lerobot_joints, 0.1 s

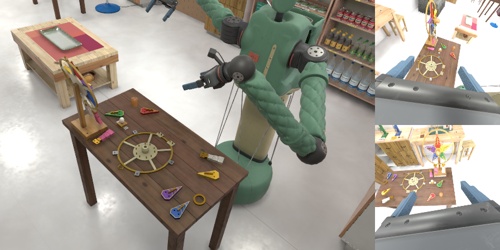R joints 84 123 -49 144 -86 61 27, 412 -535 522, 80 -4 -60, 2 -100 9, 110. L joints 72 26 -36 100 -83 84 -21, 781 2 531, 6 -81 -58, -100 -5 -4, 110. Torso joints 682. Base. Camera 1584 532 1159, -62 -42 -66, -62 78 8
{"right_j1.pos": 84.1, "right_j2.pos": 122.9, "right_j3.pos": -49.1, "right_j4.pos": 144.3, "right_j5.pos": -85.9, "right_j6.pos": 60.8, "right_j7.pos": 26.8, "right_grip.pos": 100, "left_j1.pos": 71.7, "left_j2.pos": 26.3, "left_j3.pos": -36.4, "left_j4.pos": 99.8, "left_j5.pos": -82.8, "left_j6.pos": 84.5, "left_j7.pos": -20.6, "left_grip.pos": 100, "t1.pos": 681.7, "forward.pos": 0.0, "left.pos": 0.0, "turn_left.pos": 0.0}

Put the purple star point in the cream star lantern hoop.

{"right_j1.pos": 83.9, "right_j2.pos": 122.7, "right_j3.pos": -48.9, "right_j4.pos": 144.3, "right_j5.pos": -86.0, "right_j6.pos": 61.0, "right_j7.pos": 27.1, "right_grip.pos": 100, "left_j1.pos": 71.6, "left_j2.pos": 26.4, "left_j3.pos": -36.3, "left_j4.pos": 99.8, "left_j5.pos": -82.7, "left_j6.pos": 84.5, "left_j7.pos": -20.7, "left_grip.pos": 100, "t1.pos": 681.7, "forward.pos": -9.8, "left.pos": -37.8, "turn_left.pos": -3.9}
